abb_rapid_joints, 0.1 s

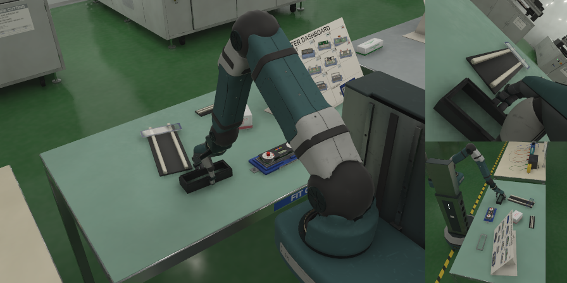R joints 93 47 112 -16 -1, 51 -547 25, -1 0 -100, -3 -100 0, 68, tips 15 5 124, 24 88 126, 7 89 125. Torso joints 662. Base. Camera 541 428 871, -39 -73 -56, -86 51 -7
MoveAbsJ [92.5,46.5,112.4,-15.7,-0.6], vmax, fine, tool0;
g_MoveTo 68.1;
Set_thumb [15.4,5.4,124.4];
Set_index [23.8,88.5,125.6];
Set_middle [6.6,88.6,125.2];
Set_torso [661.7];
Set_base [0.0,0.0,0.0];

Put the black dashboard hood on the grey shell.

g_MoveTo 56.3;
Set_thumb [15.4,10.4,124.4];
Set_index [23.8,81.1,125.6];
Set_middle [6.6,83.6,125.2];
Set_base [0.1,0.0,0.0];
